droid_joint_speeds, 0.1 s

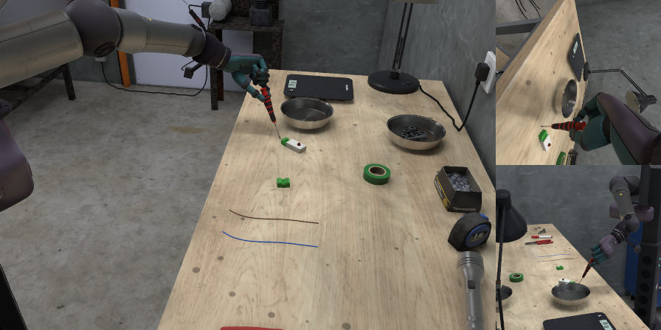R joints -96 84 41 35 -110 52 30, -43 787 1014, 72 24 -65, -32 95 0, 5, tips 16 33 124, 16 60 125, 6 45 62, -10 43 56, -22 42 51. Torso joints 833. Camera 814 107 1526, -67 49 -56, 59 81 1

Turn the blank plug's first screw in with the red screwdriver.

[0.15, 0.04, 0.43, -0.28, 0.59, -0.09, -0.32, 1.00, 0.000, 0.000, 0.000, 0.000, 0.000, 0.000, 0.000, 0.000, 0.000, 0.000, 0.000, 0.000, 0.000, 0.000, 0.000, 0.000]
